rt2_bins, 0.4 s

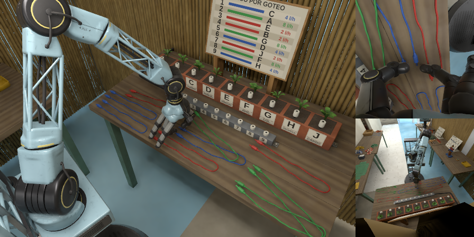R 606 49 50, 3 0 -100, -99 13 -3, 22, tips 0 -24 158, 30 125 157, 0 22 160, -30 125 157. Base. Camera 120 -594 953, 42 56 -72, 76 -65 -6

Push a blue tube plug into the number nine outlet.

0 123 126 99 129 134 142 218 128 128 128 128 128 128 128 128 128 128 128 128 128 128 128
